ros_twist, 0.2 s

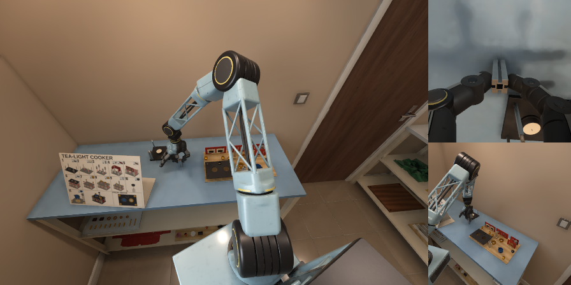R 703 54 946, 1 1 -100, 32 95 2, 14, tips 0 -20 176, 30 113 166, 0 17 178, -30 111 168. Base. Camera 13 165 1758, 63 -33 -70, -46 -89 0

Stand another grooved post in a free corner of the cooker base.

twist: {linear: {x: 0.000, y: 0.000, z: 0.071}, angular: {x: 0.00, y: 0.00, z: 0.00}}
gripper: {position: 0.000}
thumb: {thumb_x: 0.000, thumb_y: 0.000, thumb_z: 0.000}
index: {index_x: 0.000, index_y: -0.024, index_z: 0.012}
middle: {middle_x: 0.000, middle_y: 0.000, middle_z: 0.000}
ring: {ring_x: 0.000, ring_y: -0.012, ring_z: 0.008}
cmd_vel: {linear: {x: 0.000, y: 0.000}, angular: {z: 0.00}}
